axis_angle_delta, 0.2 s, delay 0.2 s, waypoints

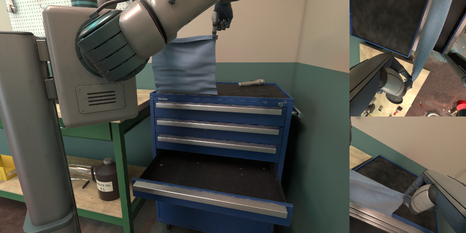R 557 147 665, -8 21 -97, 73 68 9, 0, tips 15 46 119, 17 59 122, 7 33 70, -8 29 64, -17 31 57. L 366 330 664, -84 -10 -54, -48 -34 81, 0, tips 14 -45 120, 17 -58 122, 7 -33 70, -8 -29 64, -17 -31 56. Camera -15 -597 606, 43 85 -30, 89 -46 -2

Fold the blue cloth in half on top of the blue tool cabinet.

right position: -0.3 -0.3 -0.2; rotation: -0.12 0.52 0.85 0.8; thumb: 0.4 2.1 -1.1; index: 0.5 -2.9 -1.3; middle: 0.0 -0.1 0.1; ring: 0.0 0.0 0.0; little: 0.1 0.0 0.1
left position: -0.3 -0.4 -0.1; rotation: -0.49 0.83 0.27 1.9; thumb: 0.5 -2.4 -1.3; index: 0.4 2.9 -1.3; middle: 0.0 0.0 -0.1; ring: 0.0 0.0 -0.1; little: 0.1 0.0 0.0
